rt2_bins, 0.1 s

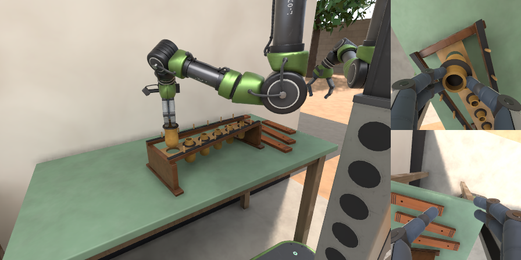R 378 -438 208, 0 0 -100, -93 -38 0, 55, tips 0 -36 145, 12 35 147, -12 36 147. L 377 397 226, 0 1 -100, 93 -35 0, 26, tips 0 22 145, 12 -22 147, -12 -22 146. Base. Camera -305 623 475, 84 -40 -38, -45 -89 -4

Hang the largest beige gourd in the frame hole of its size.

0 128 128 128 128 128 128 142 128 128 128 128 128 128 128 128 128 128 128 128 128 128 128 232 128 128 128 128 128 128 128 128 128 128 128 128
